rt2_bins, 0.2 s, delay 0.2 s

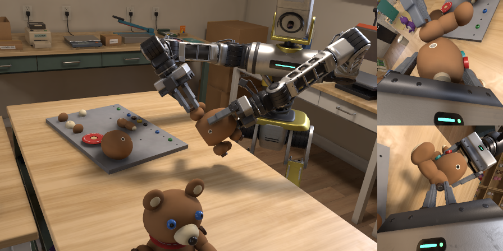R 539 -247 207, 0 64 -77, 0 77 64, 20. L 531 -165 152, 28 -78 -55, -75 18 -64, 98. Base. Camera 1607 17 625, -89 -22 -40, -28 96 8

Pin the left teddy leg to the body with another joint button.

0 129 126 130 128 128 128 217 128 128 128 128 128 128 51 128 128 128
